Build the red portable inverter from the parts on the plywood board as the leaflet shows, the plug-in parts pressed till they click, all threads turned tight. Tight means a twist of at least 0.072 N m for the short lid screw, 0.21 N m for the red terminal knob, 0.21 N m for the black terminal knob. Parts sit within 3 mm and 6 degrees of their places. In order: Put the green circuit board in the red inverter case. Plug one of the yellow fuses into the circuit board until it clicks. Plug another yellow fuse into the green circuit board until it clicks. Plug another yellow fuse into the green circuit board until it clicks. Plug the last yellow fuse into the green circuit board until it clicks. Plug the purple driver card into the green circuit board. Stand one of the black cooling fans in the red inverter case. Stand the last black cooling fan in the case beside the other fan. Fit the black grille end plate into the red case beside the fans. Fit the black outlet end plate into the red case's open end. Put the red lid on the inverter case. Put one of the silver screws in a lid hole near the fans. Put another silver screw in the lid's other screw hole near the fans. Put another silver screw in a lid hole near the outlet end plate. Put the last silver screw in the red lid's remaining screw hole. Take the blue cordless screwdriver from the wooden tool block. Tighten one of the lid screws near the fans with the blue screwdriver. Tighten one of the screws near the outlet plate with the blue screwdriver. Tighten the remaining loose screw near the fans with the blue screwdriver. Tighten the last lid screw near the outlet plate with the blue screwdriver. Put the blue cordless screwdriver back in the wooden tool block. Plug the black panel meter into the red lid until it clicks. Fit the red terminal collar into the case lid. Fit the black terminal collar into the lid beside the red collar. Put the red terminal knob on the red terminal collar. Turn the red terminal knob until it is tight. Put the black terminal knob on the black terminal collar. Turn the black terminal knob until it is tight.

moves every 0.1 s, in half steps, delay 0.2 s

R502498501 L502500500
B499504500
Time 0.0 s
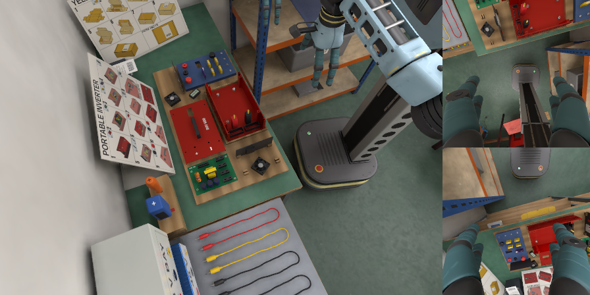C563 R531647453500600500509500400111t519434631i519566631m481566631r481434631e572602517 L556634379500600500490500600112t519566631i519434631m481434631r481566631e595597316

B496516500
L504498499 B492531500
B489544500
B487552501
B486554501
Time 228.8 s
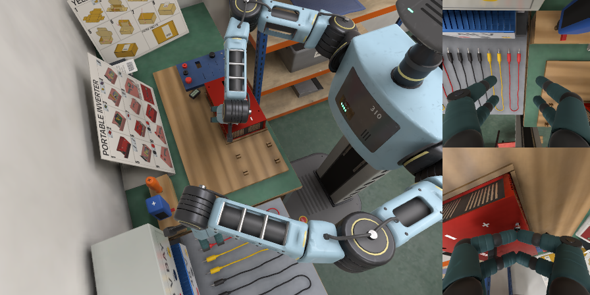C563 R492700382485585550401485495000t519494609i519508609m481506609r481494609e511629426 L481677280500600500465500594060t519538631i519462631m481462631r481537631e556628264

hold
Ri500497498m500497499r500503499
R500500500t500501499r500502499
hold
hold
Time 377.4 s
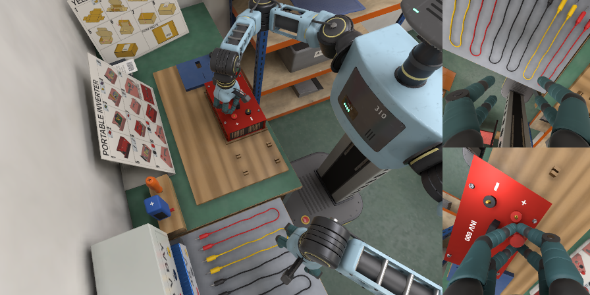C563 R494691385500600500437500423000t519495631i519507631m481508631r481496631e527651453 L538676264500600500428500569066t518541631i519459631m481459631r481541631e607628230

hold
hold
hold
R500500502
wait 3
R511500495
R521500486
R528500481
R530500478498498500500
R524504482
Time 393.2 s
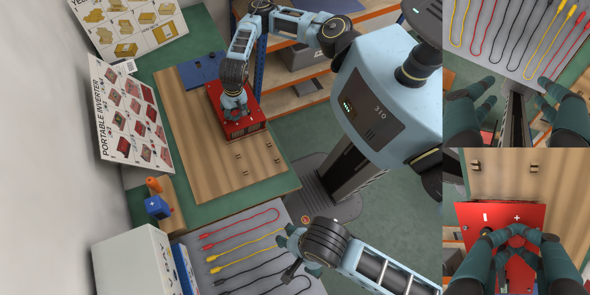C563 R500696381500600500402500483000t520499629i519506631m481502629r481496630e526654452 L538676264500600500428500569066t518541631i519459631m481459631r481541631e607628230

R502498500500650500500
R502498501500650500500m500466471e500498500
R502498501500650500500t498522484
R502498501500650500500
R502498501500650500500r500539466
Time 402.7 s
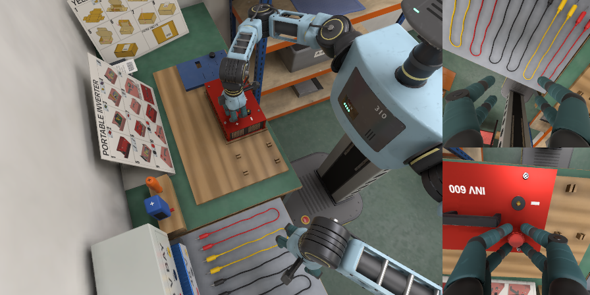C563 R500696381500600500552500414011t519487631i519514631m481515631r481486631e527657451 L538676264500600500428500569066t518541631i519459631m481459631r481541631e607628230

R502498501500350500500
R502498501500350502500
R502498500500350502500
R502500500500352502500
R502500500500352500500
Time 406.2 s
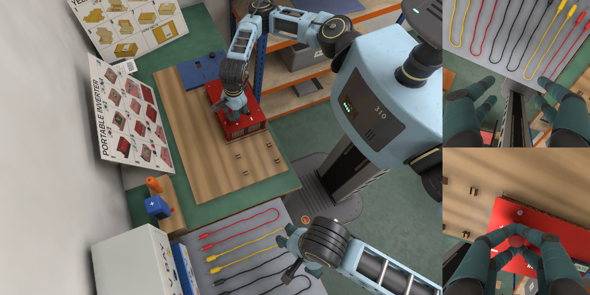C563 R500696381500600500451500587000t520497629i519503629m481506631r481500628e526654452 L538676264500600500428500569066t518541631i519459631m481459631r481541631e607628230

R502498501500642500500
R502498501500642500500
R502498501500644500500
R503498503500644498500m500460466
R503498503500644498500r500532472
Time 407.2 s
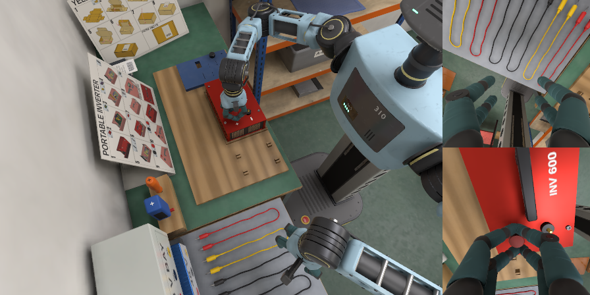C563 R500696381499600500600501496000t520497629i519503630m481507632r481501627e526656451 L538676264500600500428500569066t518541631i519459631m481459631r481541631e607628230

R504498501500556500500
hold
R504498501500508500500
hold
Ri500463468
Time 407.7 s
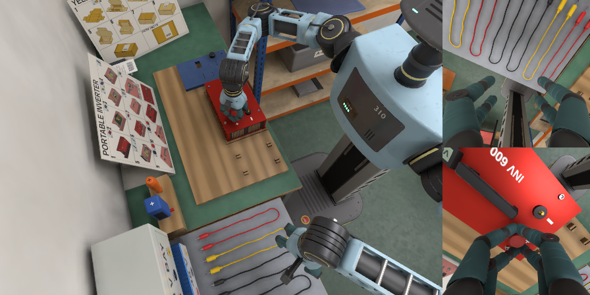C563 R500696381500600500589500455000t520496629i519504630m481509633r481502627e526656451 L538676264500600500428500569066t518541631i519459631m481459631r481541631e607628230

R504498501500502500500
R504498501500520500500
R504498501500540500500
R504498501498556500500
R504498499498560500500
R504498499500544500500
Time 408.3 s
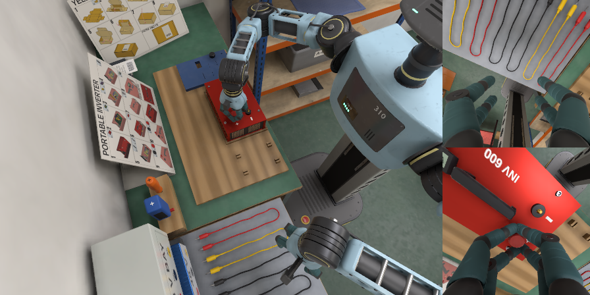C563 R500696381500600500584500446000t520496629i519505630m481509633r481502627e526656451 L538676264500600500428500569066t518541631i519459631m481459631r481541631e607628230

Rr500530474
hold
hold
hold
Rt499523485i500466472m500461468r500527478
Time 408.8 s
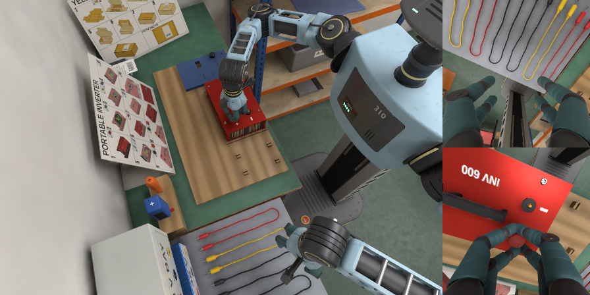C563 R500696381500600500566500425000t520496629i519504630m481509633r481502627e526657451 L538676264500600500428500569066t518541631i519459631m481459631r481541631e607628230

Rt499511494i500481487m500476484r500512492
Rt499496500i500502498m500497496r500492502
Rt499490502i500510501m500505499r500484505
Rm500504499r500484505
Ri500509502r500484505
Ri500506501r500485504
Ri500502500r500489502
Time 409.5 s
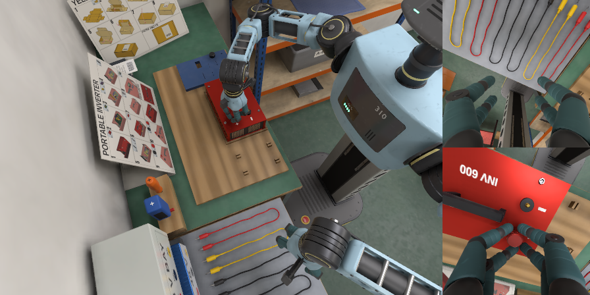C563 R500696380500600500566500425008t519487631i519511631m481513631r481493629e526657451 L538676264500600500428500569066t518541631i519459631m481459631r481541631e607628230

R502494501498492500500r500497501
R502484501500478500500r500501500
R502476501500458500500r500504499
R502472501500438500500
R502474500500424500500t500489500i500511500m500511500r500491499
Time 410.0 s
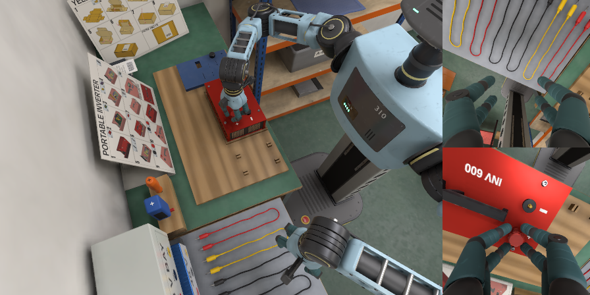C563 R500695381500600500571500430013t519486631i519515631m481514631r481483632e526656451 L538676264500600500428500569066t518541631i519459631m481459631r481541631e607628230

R501478496500416500500
R500484492500414500500t500491500i500509500r500491500
R501492489500414500500
R505496486500414502500
R509498487500414502500
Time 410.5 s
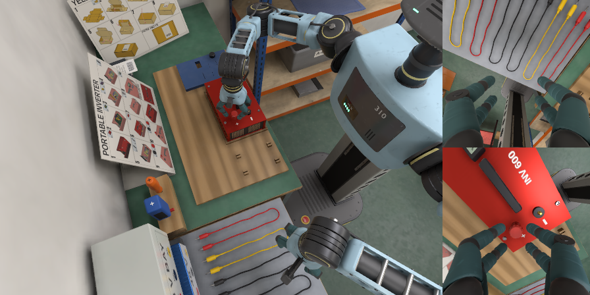C563 R500690380500600500599500486033t519475631i519524631m481525631r481476631e524655449 L538676264500600500428500569066t518541631i519459631m481459631r481541631e607628230

R511498487500422500500
R514498488500434500500
R512504489498456500500
R509512494498476500500
R504518499
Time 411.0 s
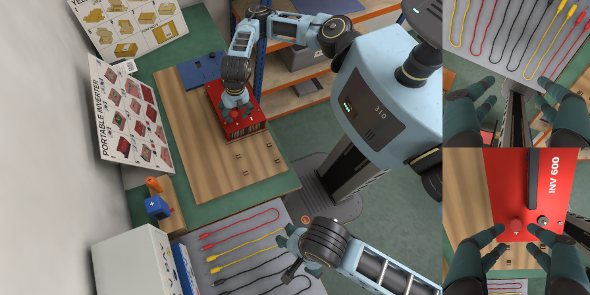C563 R501690377500600500593500537033t519475631i519525631m481525631r481475631e523655447 L538676264500600500428500569066t518541631i519459631m481459631r481541631e607628230

R502522501500498500500
R502522501
R502520501
R502516501
R502512501
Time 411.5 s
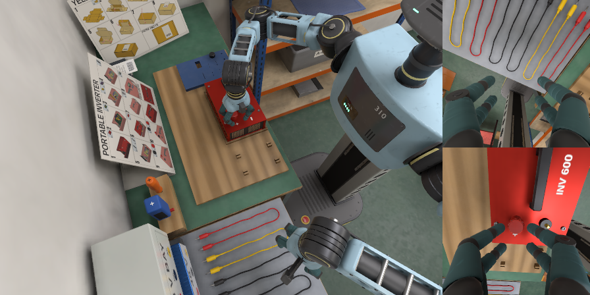C563 R502694376500600500590500543034t519475631i519525631m481525631r481475631e524657448 L538676264500600500428500569066t518541631i519459631m481459631r481541631e607628230

Rt500506500i500495500m500494500r500505500
hold
Rt500506500i500495500r500505500
Ri500495500m500494500r500505500
Rt500500499i500495500m500495500r500505500
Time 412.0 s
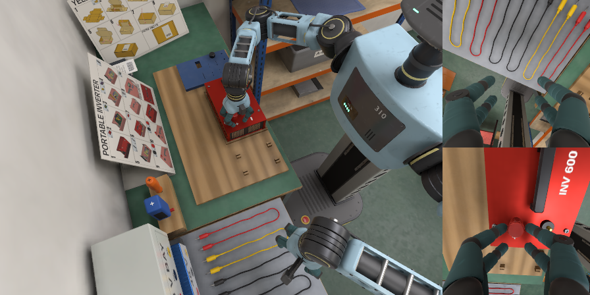C563 R502696376500600500590500543026t519479631i519521631m481521631r481479631e524657448 L538676264500600500428500569066t518541631i519459631m481459631r481541631e607628230

Rt500506498i500492498m500492498r500507498
Rt500518493i500476489m500477489r500522490
Rt500528486i500463477m500465477r500534478
R500500500500514500500t500530484i500459473m500467476r500533477
R496498499500536500500t500529485i500460475m500475482r500526482
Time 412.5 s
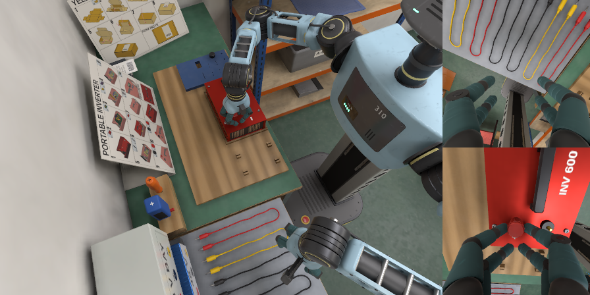C563 R502696376500600500590500543020t519482631i519518631m481505626r481494626e524657448 L538676264500600500428500569066t518541631i519459631m481459631r481541631e607628230

R493498498500558500500t500527487i500461476m500476484r500524484
R491498498500570500500
R489498499500574500500i500462476m500477484
R490498500500576500500i500462477r500523485
R490498500500576500500t501526487m500477484
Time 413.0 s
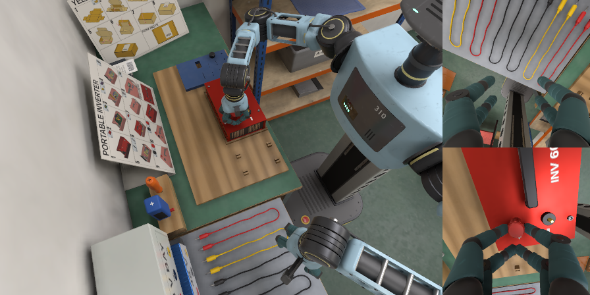C563 R500696376500600500600500506020t518482630i519518631m481504626r481494626e524658447 L538676264500600500428500569066t518541631i519459631m481459631r481541631e607628230

R490498502500574500500t501526488m500478485
R491498504500574500500
R491498506500574502500
R495498512502576500500i499463478r500522486
R496498516502576500500t502524489i499465479m500479486r500521487
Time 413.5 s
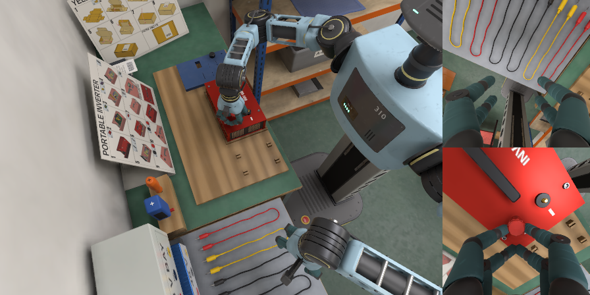C563 R497696375500600499588500453018t517483630i519517631m481504626r481494626e523659446 L538677263500600500428500569066t518541631i519459631m481459631r481541631e607628230

R498498517500576500500t502523490i499466481m500480488r500520488
R498498515500574500500t502523490i499467481m500481488
R497498513500574500500t501522490i499467481m500482489r500519489
R497500513502574500500i499467482
R499500513502562500500t502521491i499467482m500483489r500518490
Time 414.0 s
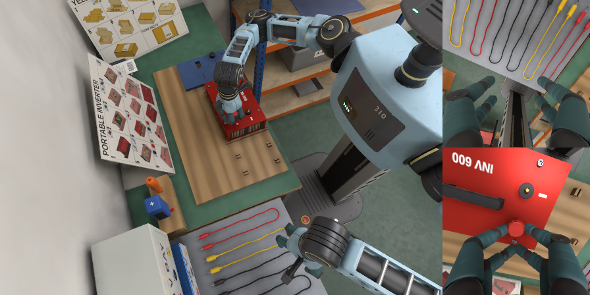C563 R496696378500600499556499417019t517482630i519518631m481504626r481494626e524659447 L538676264500600500428500569066t518541631i519459631m481459631r481541631e607628230

R506498509500538500500i498469483m500483490r500517490
R510498506t502519492i498470484m500484490
Rt502518493i498471485m500485491r500516491
Ri498472486r500515492
Rt502517493i498472485m500486492
